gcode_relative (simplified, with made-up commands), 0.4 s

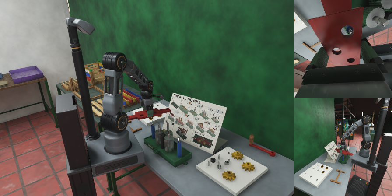R 316 194 225, -1 -1 -100, -4 -100 1, 90. Base. Camera -99 -1101 918, 28 87 -40, 94 -33 -7

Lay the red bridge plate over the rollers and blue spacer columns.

G91 G1 X14.4 Y-37.7 Z8.6 A0.1 B-0.2 C-18.1 S68.0
